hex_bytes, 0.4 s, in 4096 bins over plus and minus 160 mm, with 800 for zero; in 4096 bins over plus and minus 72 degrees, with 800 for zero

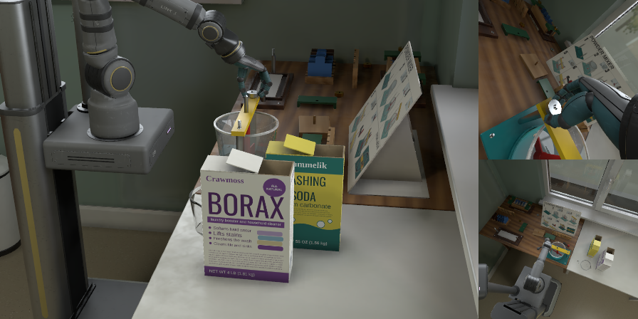R 27 648 1799, 0 100 0, 97 0 24, 29, tips 13 18 105, 18 59 106, 4 60 105. Base. Camera 821, -1 42 91, 100 1 0

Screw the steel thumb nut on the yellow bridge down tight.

80E7F87FE80080BA87C778088367F67F57D47FA8007FE802800800800
